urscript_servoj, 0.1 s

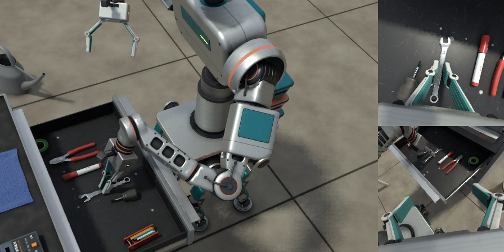R joints 85 47 -49 143 111 -97 -116, 448 -86 255, 36 58 -73, 84 -54 -1, 144. L joints 51 37 -39 114 83 -126 -87, 621 270 22, 40 2 -91, 6 -100 0, 13. Torso joints 194. Camera 897 1176 1398, -36 -56 -75, -88 46 7
servoj([1.4790, 0.8132, -0.8585, 2.4894, 1.9325, -1.6903, -2.0258]) # right
rq_move(0) # right
servoj([0.8902, 0.6451, -0.6853, 1.9945, 1.4406, -2.1974, -1.5135]) # left
rq_move(232) # left
set_torso([0.194])

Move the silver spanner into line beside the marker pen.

servoj([1.4816, 0.8132, -0.8579, 2.4898, 1.9342, -1.6909, -2.0246]) # right
servoj([0.9132, 0.6430, -0.6761, 2.0045, 1.4888, -2.2455, -1.4808]) # left
rq_move(255) # left
